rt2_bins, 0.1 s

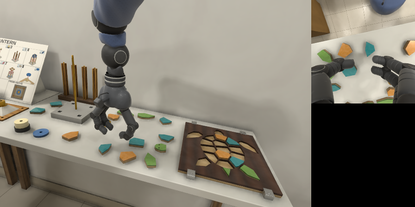R 430 -659 61, 0 -1 -100, 55 83 -1, 42, tips 0 -33 159, 15 32 160, -15 32 160. Base. Camera -91 -711 409, 91 -13 -39, -9 -99 11

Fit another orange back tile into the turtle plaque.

0 133 144 128 128 129 121 184 128 128 128 128 128 128 128 128 128 128 128 128
